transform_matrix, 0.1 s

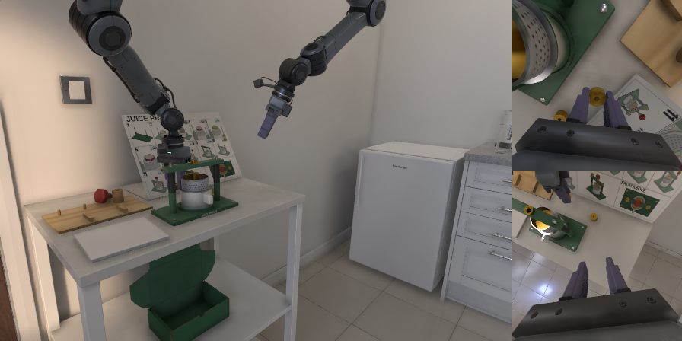R 196 -234 218, 35 24 -91, 57 -82 0, 34. L 374 -10 52, 0 0 -100, 88 47 0, 29. Base. Camera -475 495 334, 68 -70 -24, -72 -70 1
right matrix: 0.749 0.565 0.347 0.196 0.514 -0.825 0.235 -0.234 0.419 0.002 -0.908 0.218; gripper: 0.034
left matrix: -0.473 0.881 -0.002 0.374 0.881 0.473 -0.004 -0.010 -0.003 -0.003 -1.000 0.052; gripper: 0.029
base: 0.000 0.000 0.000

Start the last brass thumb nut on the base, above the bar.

right matrix: 0.721 0.608 0.334 0.202 0.560 -0.794 0.235 -0.230 0.408 0.018 -0.913 0.212; gripper: 0.046
left matrix: -0.504 0.864 -0.001 0.374 0.864 0.504 -0.004 -0.010 -0.003 -0.003 -1.000 0.064; gripper: 0.000
